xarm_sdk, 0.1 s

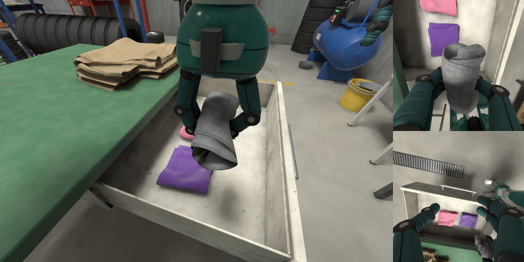R 454 -304 976, 5 5 -100, -100 8 -5, 70, tips 0 -44 145, 12 43 147, -12 43 146. L 358 -23 885, -1 0 -100, -34 -94 0, 14, tips 0 20 146, 12 -11 147, -12 -11 147. Base. Head 0 43. Camera 191 0 1038, 73 0 -68, 0 -100 0
right.set_servo_cartesian([454.3, -304.4, 976.1, -177.4, 3.2, -94.6])
right.set_gripper_position(470)
right.move_thumb(0.0, -44.3, 145.3)
right.move_index(11.5, 42.5, 146.7)
right.move_middle(-11.5, 42.5, 146.5)
left.set_servo_cartesian([358.0, -23.4, 884.7, 179.9, 0.3, -19.7])
left.set_gripper_position(96)
left.move_thumb(0.0, 20.3, 145.7)
left.move_index(11.5, -10.6, 147.0)
left.move_middle(-11.5, -11.3, 147.0)
base.move(0.0, 0.0, 0.0)
head.move(0.0, 42.9)

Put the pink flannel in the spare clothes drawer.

right.set_servo_cartesian([448.3, -317.4, 978.1, -177.4, 3.1, -94.6])
right.set_gripper_position(472)
right.move_thumb(0.0, -44.0, 145.3)
right.move_index(11.5, 42.5, 146.5)
right.move_middle(-11.5, 42.5, 146.3)
left.set_servo_cartesian([355.0, -45.5, 865.8, 179.8, 0.1, -19.7])
left.set_gripper_position(0)
left.move_thumb(0.0, 17.6, 145.0)
left.move_index(11.5, -8.5, 146.1)
left.move_middle(-11.5, -8.6, 146.0)
base.move(0.0, -0.1, 0.0)
